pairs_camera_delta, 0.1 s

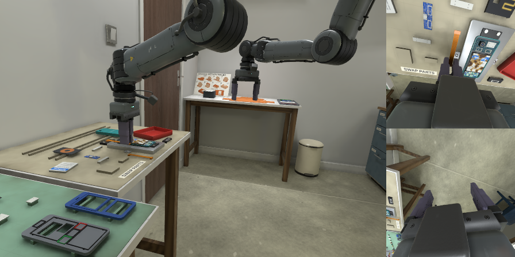R 234 -140 1042, -4 97 24, 97 -2 26, 94. L -213 35 735, -4 97 24, 27 -22 94, 11. Base. Camera 268, 4 -97 -24

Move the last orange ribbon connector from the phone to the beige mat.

R: position x=+0 y=+0 z=+0 | L: position x=-15 y=+22 z=-12 rotation rx=+0.0 ry=+0.0 rz=+0.2 grip=-11 | base forward=+0 left=+0 turn_left=+0.0
